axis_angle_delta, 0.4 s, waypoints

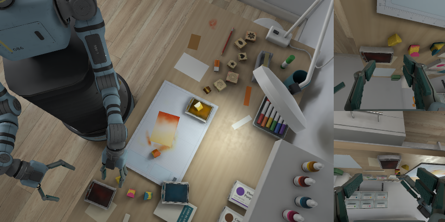R 550 -58 99, 47 61 -64, -79 61 0, 112. L 582 118 82, 55 -35 -76, 54 84 1, 63. Camera 664 313 1087, -27 8 -96, 29 96 0

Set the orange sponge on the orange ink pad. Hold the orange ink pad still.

right position: 0.0 0.1 0.0; rotation: -0.63 -0.11 -0.77 0.1; gripper: 11.1
left position: -3.5 9.1 1.0; rotation: -0.06 -0.03 1.00 5.6; gripper: 5.5
